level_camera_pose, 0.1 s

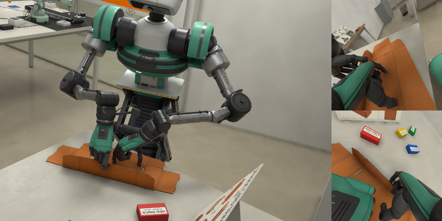R -109 717 1112, 5 95 32, -4 32 -95, 37, tips 15 13 110, 16 86 111, 6 43 74, -10 40 66, -21 39 59. L -43 756 1174, -1 100 0, 100 1 4, 54, tips 16 1 124, 17 -92 125, 6 -44 73, -10 -41 65, -21 -39 58. Base. Camera 772, 6 41 91, 99 -14 0
R473679528505595532496532405037t500500500i500500500m500500500r500500500l500500500 L489689544499600500600501504054t500500500i500500500m500500500r500500500l500500500 B500500500

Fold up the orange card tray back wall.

R468681534507592540495540408032i500488498 L490694543502600501600498505054t499500500i498497500r500500499
